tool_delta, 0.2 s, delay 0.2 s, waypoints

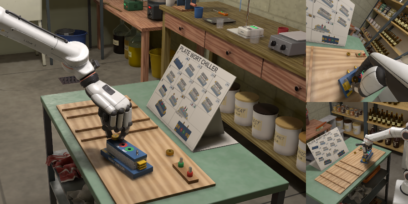R -110 710 1354, -1 100 -1, 93 1 -37, 8, tips 21 46 177, 22 90 178, 9 63 99, -14 58 88, -31 58 80. Base. Camera 806, 1 40 92, 100 -3 0

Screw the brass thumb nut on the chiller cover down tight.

R501500499500500499506t492497500i507504500m500500499r500500500l500500500 B500500500
